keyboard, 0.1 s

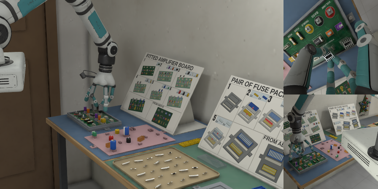R -181 591 1950, -13 99 -7, 82 15 55, 15, tips 0 -23 146, 89 -29 145, 7 9 146, -7 9 147, -90 -29 145. Base. Camera 650, 0 27 96, 100 0 0

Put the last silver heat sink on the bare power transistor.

> f2 x15
